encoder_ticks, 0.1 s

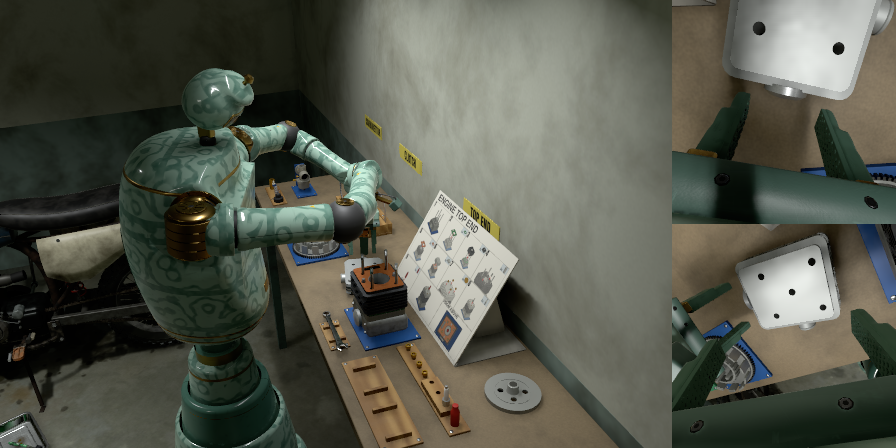R joints 90 -9 -92 75 -117 83 65, 410 181 180, -2 29 -96, -8 -95 -29, 110. L joints 68 69 -87 108 -115 71 109, 403 307 64, 1 -26 -96, -100 -2 -1, 58. Torso joints 353. Base. Camera 380 -1330 976, -3 89 -45, 100 0 -6
3070,1945,996,2907,720,2997,2785,110,2817,2831,1058,3281,735,2860,3283,58,353,0,0,2048

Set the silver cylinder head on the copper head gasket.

3007,1919,951,2861,689,2933,2756,110,2817,2831,1058,3281,736,2860,3282,58,353,0,0,2048
